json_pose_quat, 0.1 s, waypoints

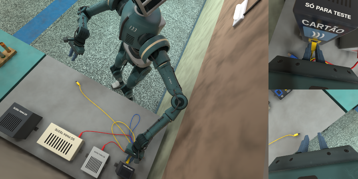R 470 -98 157, 55 7 -83, 13 -99 0, 31. L 428 685 53, 49 33 -80, 55 -83 -1, 15. Base. Camera 529 556 1091, -33 -24 -91, -85 49 18
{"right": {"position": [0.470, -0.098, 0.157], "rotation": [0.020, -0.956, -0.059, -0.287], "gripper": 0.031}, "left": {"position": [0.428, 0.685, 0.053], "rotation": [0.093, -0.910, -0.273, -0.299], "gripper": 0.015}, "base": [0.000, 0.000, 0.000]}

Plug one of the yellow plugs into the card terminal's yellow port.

{"right": {"position": [0.472, -0.096, 0.157], "rotation": [0.019, -0.958, -0.059, -0.281]}, "left": {"position": [0.439, 0.693, 0.053], "rotation": [0.090, -0.909, -0.271, -0.305], "gripper": 0.001}}
